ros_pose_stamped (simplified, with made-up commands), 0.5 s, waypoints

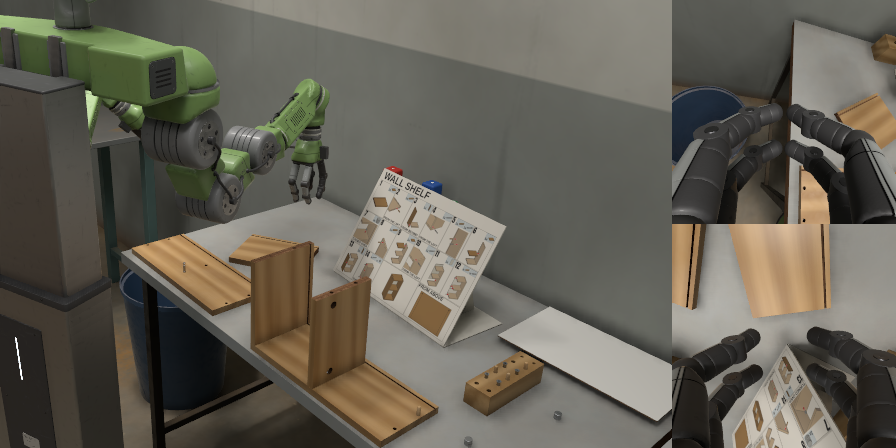R 610 -167 194, -9 -5 -99, 100 4 -9, 39, tips 18 -28 147, 18 28 147, -18 28 147, -18 -28 147. L 598 289 255, 60 -39 -70, -31 -92 25, 3, tips 18 9 147, 18 -9 146, -18 -9 146, -18 9 146. Base. Camera -932 -1029 909, 82 41 -41, 47 -88 5
right_pose: {position: {x: 0.6096, y: -0.1668, z: 0.1942}, orientation: {x: -0.692, y: -0.721, z: 0.049, w: 0.014}}
right_gripper: {position: 0.0393}
right_thumb: {thumb_x: 0.0180, thumb_y: -0.0276, thumb_z: 0.1471}
right_index: {index_x: 0.0184, index_y: 0.0277, index_z: 0.1468}
right_middle: {middle_x: -0.0184, middle_y: 0.0284, middle_z: 0.1467}
right_ring: {ring_x: -0.0184, ring_y: -0.0284, ring_z: 0.1465}
left_pose: {position: {x: 0.5981, y: 0.2892, z: 0.2548}, orientation: {x: 0.916, y: -0.102, z: 0.346, w: 0.174}}
left_gripper: {position: 0.0026}
left_thumb: {thumb_x: 0.0182, thumb_y: 0.0094, thumb_z: 0.1466}
left_index: {index_x: 0.0184, index_y: -0.0092, index_z: 0.1463}
left_middle: {middle_x: -0.0184, middle_y: -0.0088, middle_z: 0.1462}
left_ring: {ring_x: -0.0184, ring_y: 0.0087, ring_z: 0.1463}
base: {forward: 0.0000, left: 0.0000, turn_left: 0.000}

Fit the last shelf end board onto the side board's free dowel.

right_pose: {position: {x: 0.6154, y: -0.1545, z: 0.1485}, orientation: {x: -0.843, y: -0.525, z: 0.043, w: 0.110}}
right_gripper: {position: 0.0394}
right_thumb: {thumb_x: 0.0180, thumb_y: -0.0277, thumb_z: 0.1470}
right_index: {index_x: 0.0184, index_y: 0.0278, index_z: 0.1467}
right_middle: {middle_x: -0.0184, middle_y: 0.0285, middle_z: 0.1466}
right_ring: {ring_x: -0.0184, ring_y: -0.0285, ring_z: 0.1465}
left_pose: {position: {x: 0.6107, y: 0.1270, z: 0.1392}, orientation: {x: 0.938, y: 0.006, z: 0.163, w: 0.306}}
left_thumb: {thumb_x: 0.0182, thumb_y: 0.0093, thumb_z: 0.1467}
left_index: {index_x: 0.0184, index_y: -0.0094, index_z: 0.1464}
left_middle: {middle_x: -0.0184, middle_y: -0.0088, middle_z: 0.1465}
left_ring: {ring_x: -0.0184, ring_y: 0.0092, ring_z: 0.1465}
